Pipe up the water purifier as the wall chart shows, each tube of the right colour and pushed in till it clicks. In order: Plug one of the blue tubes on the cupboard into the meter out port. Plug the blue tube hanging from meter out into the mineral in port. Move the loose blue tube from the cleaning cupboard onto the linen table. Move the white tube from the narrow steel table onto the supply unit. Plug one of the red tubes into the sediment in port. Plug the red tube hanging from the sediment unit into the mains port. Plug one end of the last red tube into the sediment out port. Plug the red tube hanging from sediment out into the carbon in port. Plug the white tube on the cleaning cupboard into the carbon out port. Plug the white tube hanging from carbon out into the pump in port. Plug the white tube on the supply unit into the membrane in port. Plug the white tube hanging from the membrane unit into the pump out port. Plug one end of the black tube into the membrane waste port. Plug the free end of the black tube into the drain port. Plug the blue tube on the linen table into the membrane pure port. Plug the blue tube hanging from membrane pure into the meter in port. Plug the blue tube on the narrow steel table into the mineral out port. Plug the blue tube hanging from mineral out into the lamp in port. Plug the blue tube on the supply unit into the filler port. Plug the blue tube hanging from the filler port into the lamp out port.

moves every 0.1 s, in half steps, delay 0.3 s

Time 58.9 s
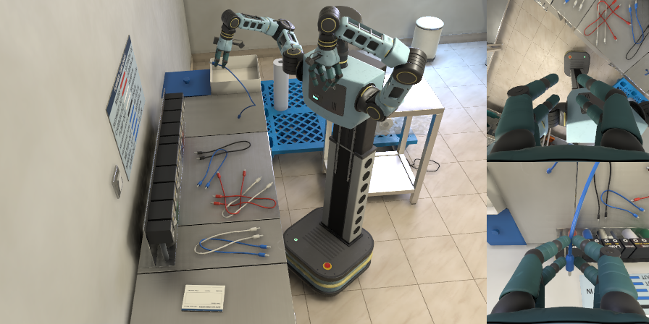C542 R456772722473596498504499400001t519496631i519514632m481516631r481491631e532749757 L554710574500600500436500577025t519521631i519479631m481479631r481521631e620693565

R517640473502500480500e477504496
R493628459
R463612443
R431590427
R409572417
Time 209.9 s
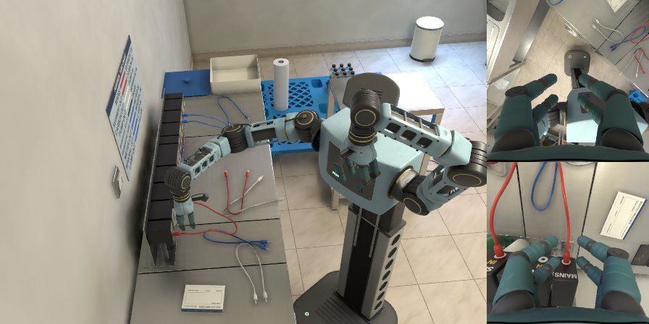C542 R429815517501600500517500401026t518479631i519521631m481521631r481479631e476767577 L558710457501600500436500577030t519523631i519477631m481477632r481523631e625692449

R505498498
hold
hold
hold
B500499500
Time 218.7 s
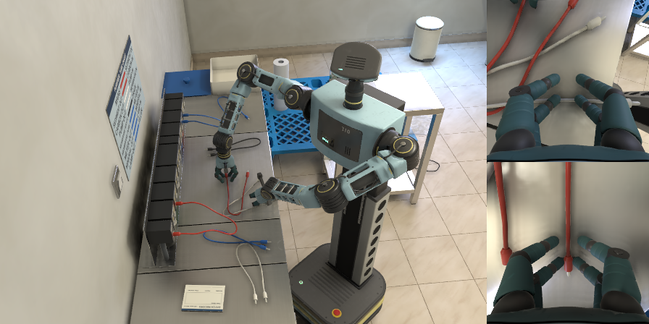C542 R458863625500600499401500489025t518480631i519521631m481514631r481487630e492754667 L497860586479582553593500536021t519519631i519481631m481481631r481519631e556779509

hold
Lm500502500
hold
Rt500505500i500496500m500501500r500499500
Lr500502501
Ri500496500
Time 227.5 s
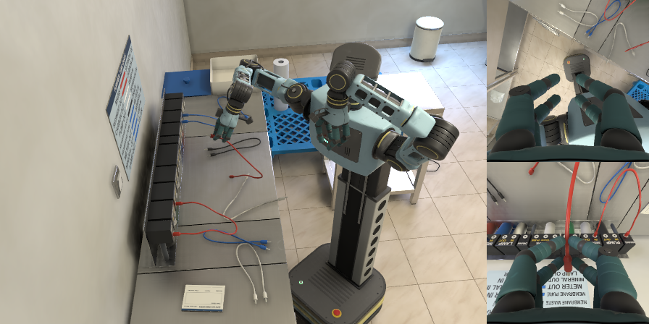C542 R460780591461592498504499400003t518489630i519508630m481512630r481487630e490749665 L553719509495600498447499585021t519519631i519481631m481481631r481519632e617701484

R489628466500500468500
R456610444 L504498497
R425590424
R407572416
R395554417
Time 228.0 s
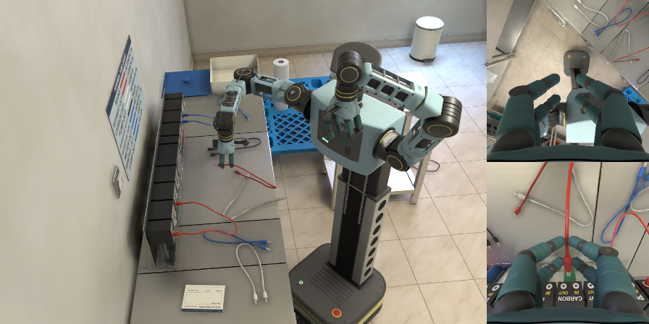C542 R463811586496600500501500400003t518489630i519508630m481512630r481487630e486757660 L557710503500600500434500575021t519519631i519481631m481481631r481519632e623692496

R389542425
R396532445
R409522466
R442510484
R473502494
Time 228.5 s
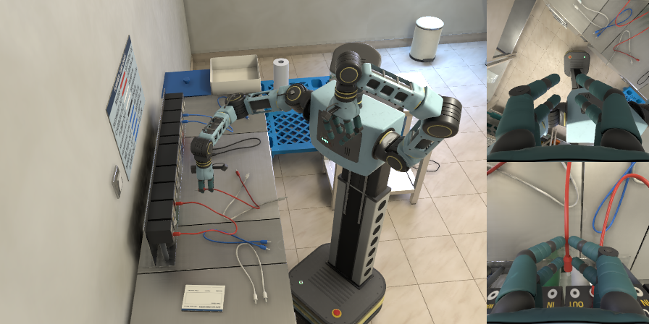C542 R440826569498600500501500400003t518489630i519508630m481512630r481487630e477774639 L557710503500600500434500575021t519519631i519481631m481481631r481519632e623692496

R493496501
hold
hold
hold
hold
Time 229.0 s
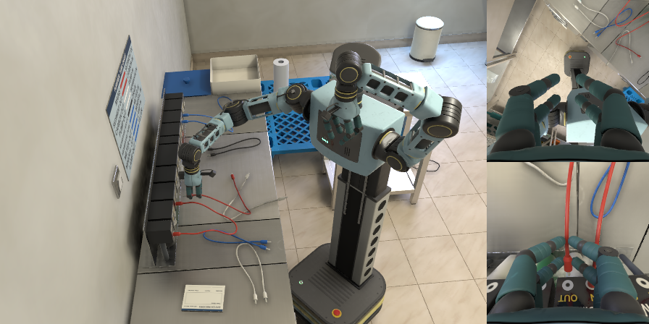C542 R431829566497600500501500400003t518489630i519508630m481512630r481487630e476776630 L557710503500600500434500575021t519519631i519481631m481481631r481519632e624692496

R500498500
R500496500
hold
hold
hold
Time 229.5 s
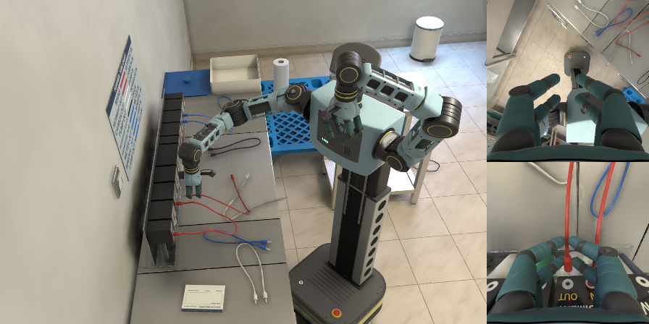C542 R430829566496600500501500400003t518489630i519508630m481512630r481487630e476776630 L557710503500600500434500575021t519519631i519481631m481481631r481519632e624692496

R493498501501500498500t500513494i500479489m500480491r500521490
R485498503t500520489i500470479m500470482r500531481
R478496502501500498500t500521488i500468477m500469480r500533479
R478496502501500498500m500469480
R479498500
R481498501
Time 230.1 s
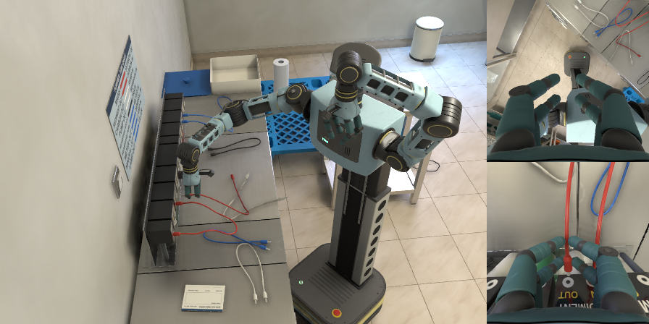C542 R429828566497600500501500400002t518489630i519508630m481512630r481487630e475776628 L557710503500600500434500575021t519519631i519481631m481481631r481519632e624692496

R482498499
R482498499
R482498499
R479498500
R478498499
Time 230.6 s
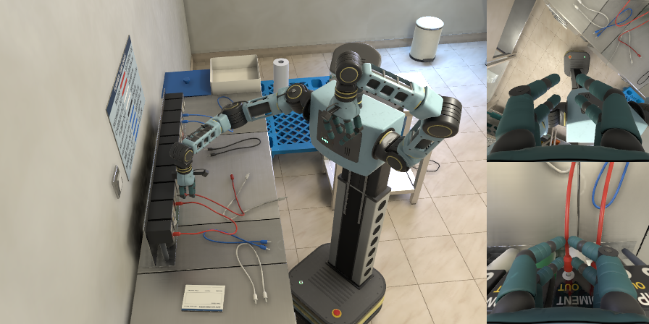C542 R423828566498600500501500400002t518489630i519508630m481512629r481488630e474775625 L557710503500600500434500575021t519519631i519481631m481481631r481519632e624692496

R476498498m500469480
R480500498
hold
R493500501
R499500502
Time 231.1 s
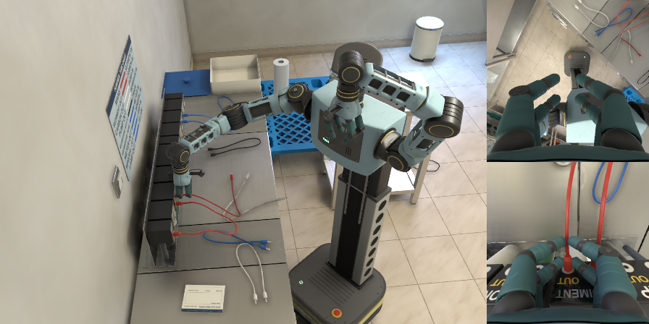C542 R420828566498600500501500400002t518489630i519508630m481512629r481488630e474774620 L558710503500600500434500575021t519519631i519481631m481481631r481519632e623692496

R501500503
hold
R499498502
hold
hold
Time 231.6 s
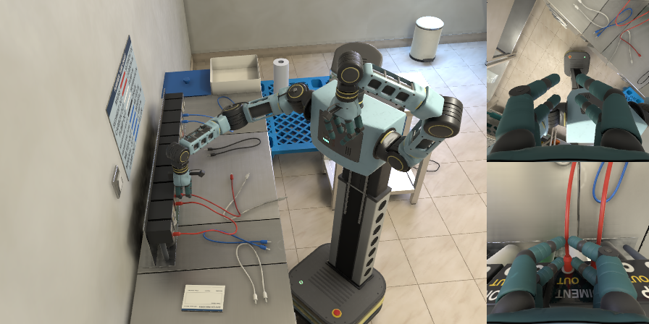C542 R420828566498600500501500400002t518489630i519508630m481512629r481488630e474775621 L557710503500600500434500575021t519519631i519481631m481481631r481519632e623692496

R496498500
R491498500
R487498499
R484498500
hold
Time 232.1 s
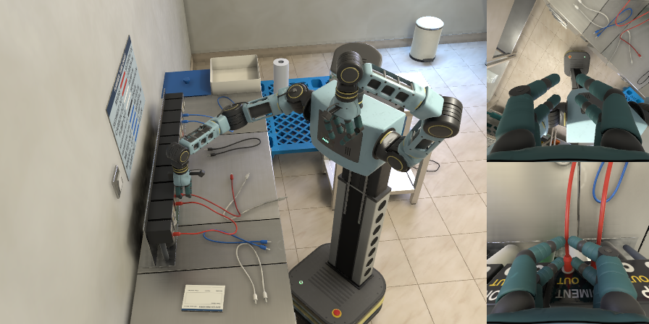C542 R420828566498600500501500400002t518489630i519508630m481512629r481488630e474775621 L557710503500600500434500575021t519519631i519481631m481481631r481519632e623692496

hold
R491500500
R496500500
hold
hold
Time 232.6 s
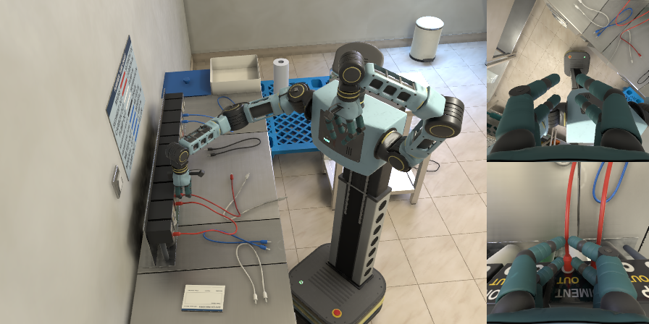C542 R420828566498600501501501400002t518489630i519508630m481511629r481487630e474774620 L558710503500600500434500575021t519519631i519481631m481481631r481519632e623692496

R496498500
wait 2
Ri500468478
Rt500514493i500477486m500477488r500524487
Rt500501499i500497497m500495498r500507497
Rt500491501i500511501m500508501r500493501
Rt500489502i500514501m500510502r500492501
R497500501t500489502i500514502m500511502r500491501
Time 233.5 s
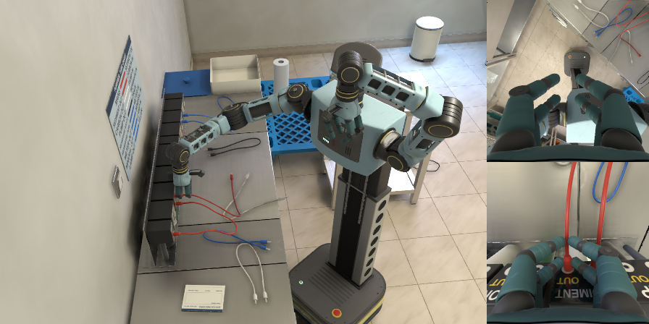C542 R420828566498600501501501400002t518489630i519508630m481512629r481487630e474775621 L558710503500600500434500575021t519519631i519481631m481481631r481519632e623692496

Rt500496501i500507501m500506501r500495501
Rm500502500r500498500
hold
Rm500499500
hold
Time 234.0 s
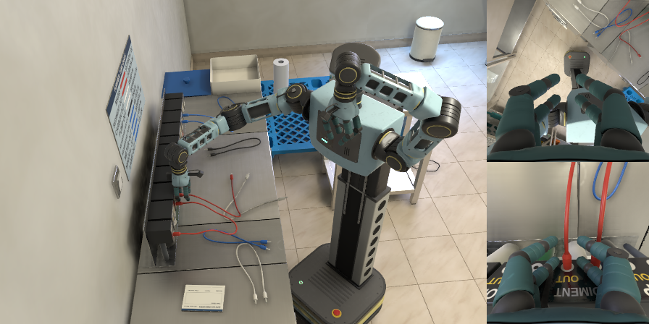C542 R419829566498600500501500400026t518478631i519521631m481522631r481478631e474774621 L557710503500600500434500575021t519519631i519481631m481481631r481519632e623692496

hold
R504494502
R512470502e495486509
R523444504
R539430503
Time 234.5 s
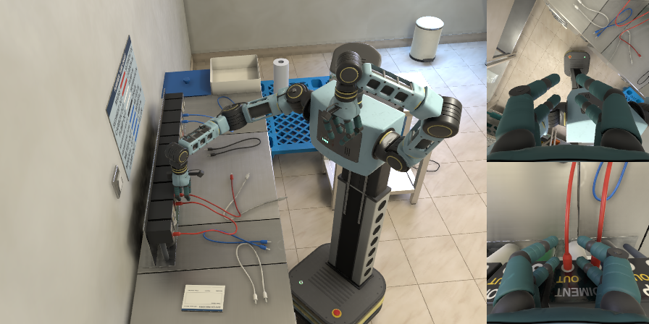C542 R419828566498600500501500400026t518479631i519521631m481521631r481479631e474774621 L557710503500600500434500575021t519519631i519481631m481481631r481519632e624692496

R548434504
R537456504
hold
R506494501
R503498499
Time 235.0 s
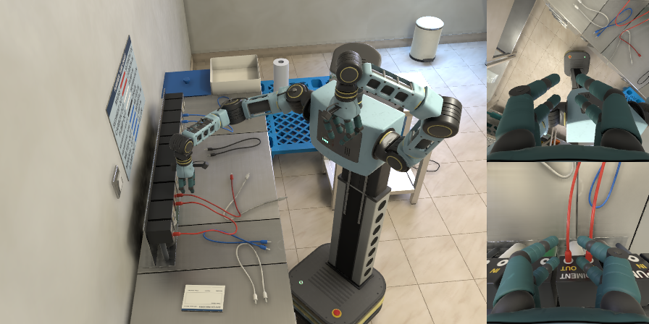C542 R426817566497600500501500400026t518479631i519521631m481521631r481479631e473771626 L557710503500600500434500575021t519519631i519481631m481481631r481519632e624692496

hold
hold
hold
R505498503
hold
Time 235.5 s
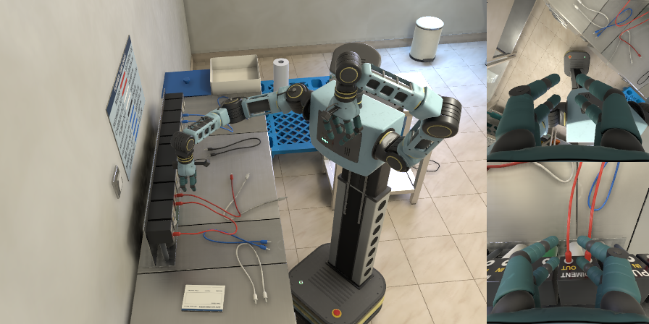C542 R427815566498600500501500400026t518479631i519521631m481521631r481479631e473771627 L557710503500600500434500575021t519519631i519481631m481481631r481519632e623692496

R504498500
hold
hold
B497497500
B491488499
B485480497
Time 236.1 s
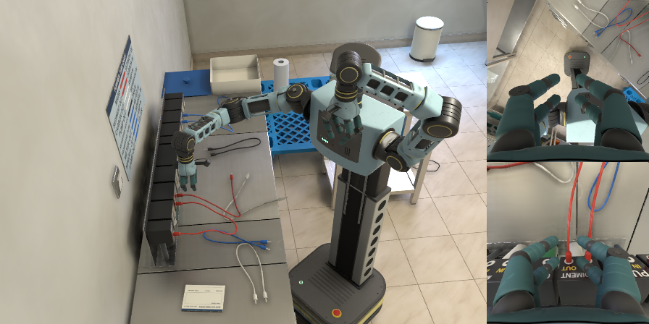C542 R427815567498600500501500400026t518479631i519521631m481521631r481479631e474771628 L557710503500600500434500575021t519519631i519481631m481481631r481519632e623692496

B484480497
B490489498
hold
hold
hold
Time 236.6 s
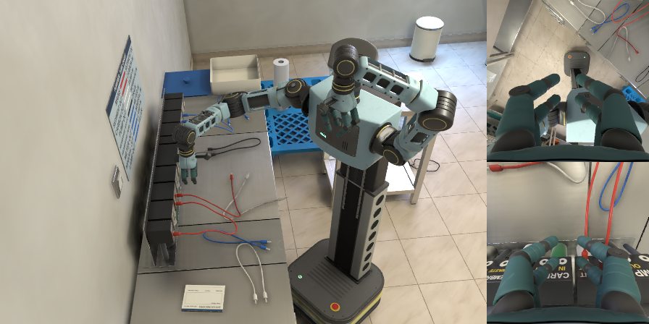C542 R427815578498600500501500400026t518479631i519521631m481521631r481479631e473771637 L556709514500600500435500576021t519519631i519481631m481481631r481519632e623692505

hold
hold
hold
hold
hold
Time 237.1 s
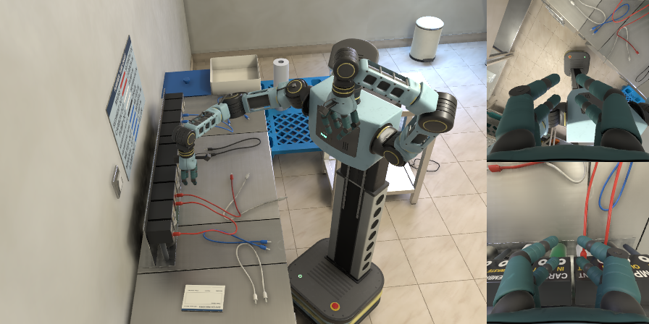C542 R427815575498600501500501400026t518479631i519521631m481521631r481479631e473771637 L556710510500600501435500576021t519519631i519481631m481481631r481519632e623693505

hold
hold
hold
R520502522500516500500
R538508546500536500500
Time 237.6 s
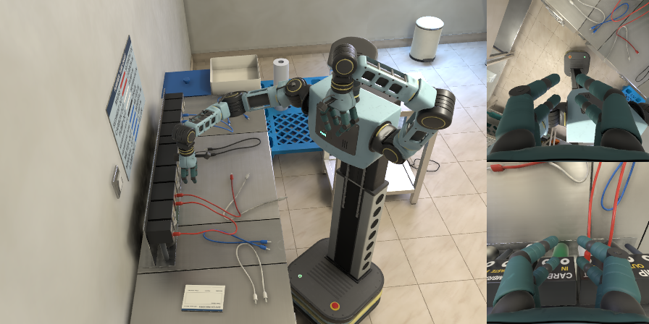C542 R427815577498600500500500400026t518479631i519521631m481521631r481479631e474771638 L556710512500600500435500576021t519519631i519481631m481481631r481519632e622692506

R557514570498556499500
R571518583498570499500
R576526590499578497500
R577534588500580496500
R573550584500582496500
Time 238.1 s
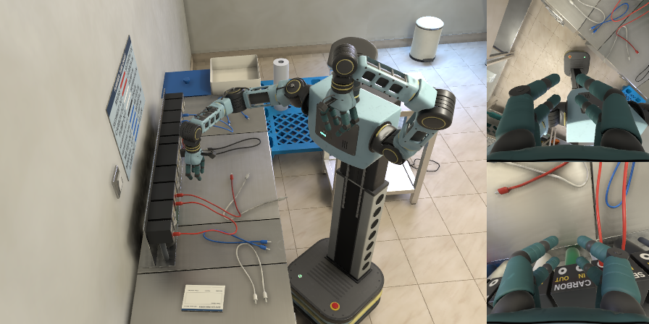C542 R433817585497600500477500403026t518479631i519521631m481521631r481479631e476771647 L556710513500600500435500576021t519519631i519481631m481481631r481519632e623692506

R568568576500582496500
R563578572497582496500
R562582571497582496500
R562582571498580499500
R560582570498578499500
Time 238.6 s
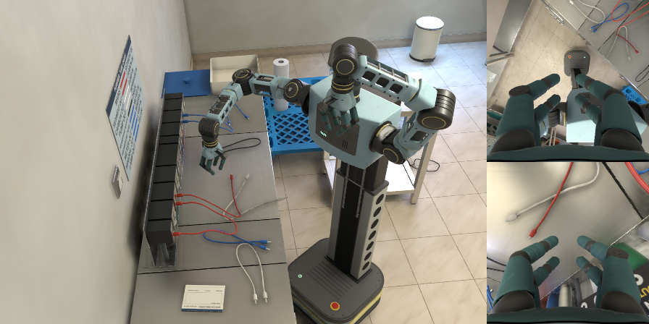C542 R449828603499600501424499435026t518479631i519521631m481521631r481479631e485763668 L556710513500600500435500576021t519519631i519481631m481481631r481519632e622692506

R555572562498562499500
R545558550498542499500
R529534530498522499500
hold
R505504503
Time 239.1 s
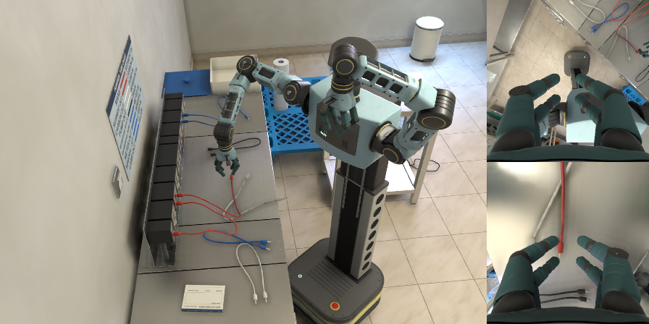C542 R462847618499600500401499486026t518479631i519521631m481521631r481479631e491752676 L556710513500600500435500576021t519519631i519481631m481481631r481519632e622692506

hold
hold
hold
hold
R503516499503502499500
R503536499503504499500
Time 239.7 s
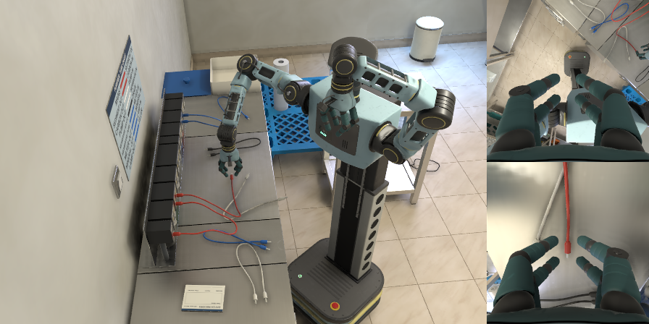C542 R464850621500600499400500492026t518479631i519521631m481521631r481479631e492751677 L556710513500600500435500576021t519519631i519481631m481481631r481519632e622692506

R503550499
R501552498 L503500499
R500552500
R503548499
R504532500
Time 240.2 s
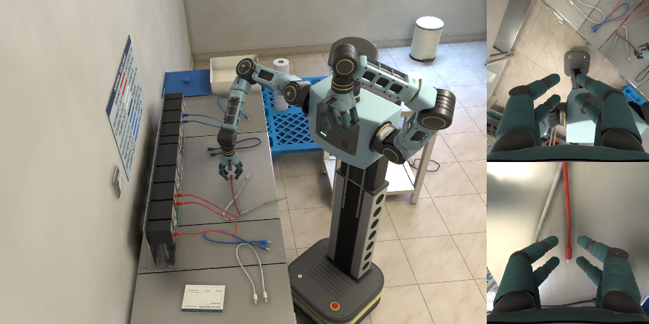C542 R464857621501600500400501494026t518479631i519521631m481521631r481479631e491755676 L556710513500600500435500576021t519519631i519481631m481481631r481519632e622692506

R504514500
R504508502500502500500
hold
hold
Rm500493500r500507500
